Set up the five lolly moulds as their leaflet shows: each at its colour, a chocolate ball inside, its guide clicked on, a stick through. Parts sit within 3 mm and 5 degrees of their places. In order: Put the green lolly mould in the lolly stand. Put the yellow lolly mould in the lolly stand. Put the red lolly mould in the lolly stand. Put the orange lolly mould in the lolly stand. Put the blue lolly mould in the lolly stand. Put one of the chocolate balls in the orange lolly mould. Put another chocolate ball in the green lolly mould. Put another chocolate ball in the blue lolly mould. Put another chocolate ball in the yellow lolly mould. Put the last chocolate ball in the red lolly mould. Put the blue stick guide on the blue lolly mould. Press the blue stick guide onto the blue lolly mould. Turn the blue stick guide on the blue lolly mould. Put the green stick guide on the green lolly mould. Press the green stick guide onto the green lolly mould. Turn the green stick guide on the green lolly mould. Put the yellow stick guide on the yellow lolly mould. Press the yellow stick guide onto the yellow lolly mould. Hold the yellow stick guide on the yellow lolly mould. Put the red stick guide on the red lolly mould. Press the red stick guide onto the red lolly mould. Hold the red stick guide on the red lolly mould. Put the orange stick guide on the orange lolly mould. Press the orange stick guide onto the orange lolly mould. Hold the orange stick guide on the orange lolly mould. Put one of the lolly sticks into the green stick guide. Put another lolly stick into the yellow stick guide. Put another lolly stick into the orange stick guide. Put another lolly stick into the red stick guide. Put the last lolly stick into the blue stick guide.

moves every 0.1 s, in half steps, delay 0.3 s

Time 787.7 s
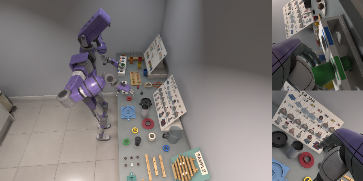C546 R490719447500600500600500509096t515488623i521606624m504606625r487607622e402693413 L473781619578543545449504586055t515489625i524418626m506418626r490460566e403703663

Lt500496500i500503500m500504500
Lt500494500i500505500m500506500
Li500505500m500506500
Lt500495500i500505500m500506500
Lt500496500i500506500m500506500
Lt500496500i500506500m500506500
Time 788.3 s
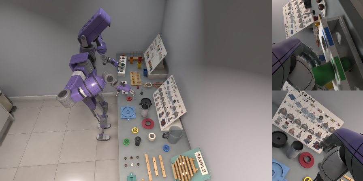C546 R490719447500600500600500509096t515488623i521606624m504606625r487607622e402693413 L473781619578544545449504586049t515486625i524421626m506421626r490460566e403703663

Lt500501500i500506500m500501500
Lt500499500i500502500m500502499
Lt500492499i500503499m500505498r500500499
Lt500486498i499505499m500507498r500500497
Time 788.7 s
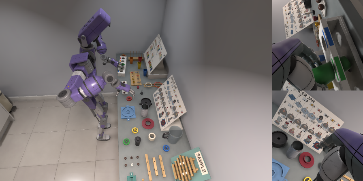C546 R490719447500600500600500509096t515488623i521606624m504606625r487607622e402693413 L473781619578544544449504586039t515482625i524428626m506427626r490460566e403703663

Lt501483496i499507498m500508497
L500496500t501484497r500500497
L500494500i499508498m500509497r500500497
L498494498507500493500
